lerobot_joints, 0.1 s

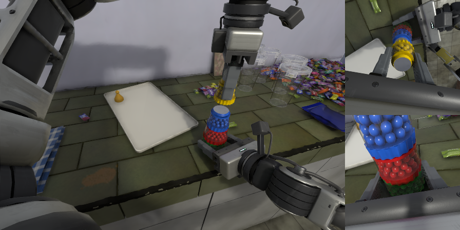R joints 67 25 -92 112 9 -32 -117, 433 128 26, 47 82 -33, 87 -50 0, 68. L joints 126 31 -104 93 120 -94 173, 430 124 194, 0 0 -100, -91 -40 0, 40. Torso joints 240. Base. Head 34 38. Camera 111 49 357, 65 45 -61, 57 -83 0
{"right_j1.pos": 67.3, "right_j2.pos": 24.7, "right_j3.pos": -91.9, "right_j4.pos": 111.8, "right_j5.pos": 9.4, "right_j6.pos": -31.8, "right_j7.pos": -117.5, "right_grip.pos": 62, "left_j1.pos": 125.6, "left_j2.pos": 31.3, "left_j3.pos": -104.2, "left_j4.pos": 93.2, "left_j5.pos": 120.0, "left_j6.pos": -93.9, "left_j7.pos": 172.9, "left_grip.pos": 36, "t1.pos": 240.3, "forward.pos": 0.0, "left.pos": 0.0, "turn_left.pos": 0.0, "pan.pos": 34.4, "tilt.pos": 37.7}

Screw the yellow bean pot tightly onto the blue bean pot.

{"right_j1.pos": 67.4, "right_j2.pos": 24.7, "right_j3.pos": -91.9, "right_j4.pos": 111.9, "right_j5.pos": 9.4, "right_j6.pos": -31.9, "right_j7.pos": -117.6, "right_grip.pos": 57, "left_j1.pos": 126.1, "left_j2.pos": 31.5, "left_j3.pos": -107.4, "left_j4.pos": 95.0, "left_j5.pos": 120.1, "left_j6.pos": -90.6, "left_j7.pos": 172.7, "left_grip.pos": 32, "t1.pos": 239.8, "forward.pos": 0.0, "left.pos": 0.0, "turn_left.pos": 0.0, "pan.pos": 34.3, "tilt.pos": 37.7}
